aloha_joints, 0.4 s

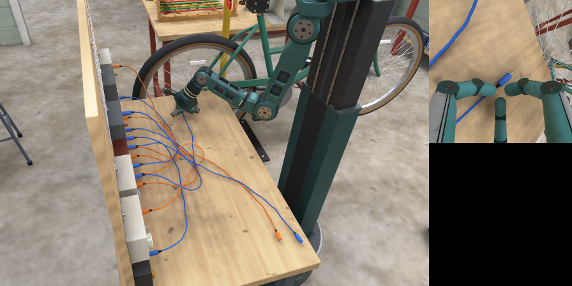R joints 41 6 107 11 -81 106, 376 -318 25, -6 -54 -84, -90 -32 28, 16, tips 0 -17 136, 14 8 137, -14 8 137. Torso joints 726. Base. Camera 796 858 938, -33 -67 -66, -91 41 5
[0.719, 0.112, 1.871, 0.200, -1.405, 1.854, 0.11, 0.000, -0.017, 0.136, 0.014, 0.008, 0.137, -0.014, 0.008, 0.137, 0.726, 0.000, 0.000, 0.000]

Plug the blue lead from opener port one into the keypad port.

[0.747, 0.122, 1.789, 0.218, -1.338, 1.811, 0.08, 0.000, -0.014, 0.136, 0.011, 0.006, 0.137, -0.011, 0.007, 0.137, 0.726, 0.000, 0.000, 0.000]
